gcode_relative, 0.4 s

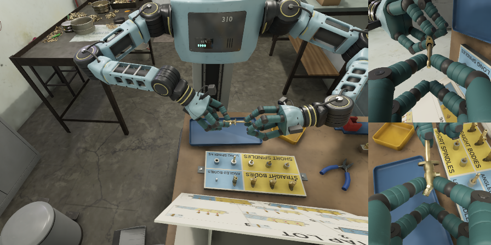R 418 30 96, 14 77 -63, 98 -20 -3, 5, tips 18 -10 130, 19 11 130, -19 5 130, -19 -5 130. L 449 107 124, 9 -97 -23, 4 23 -97, 1, tips 19 8 130, 19 -9 131, -19 -6 130, -19 6 130. Base. Camera 845 -20 567, -67 -11 -74, -10 99 -6

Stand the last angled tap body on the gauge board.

T1 G91 G1 X0.0 Y0.0 Z0.0 A0.0 B0.0 C0.0 S0.0
T2 G91 G1 X0.6 Y2.2 Z0.9 A0.0 B0.0 C0.0 S0.5
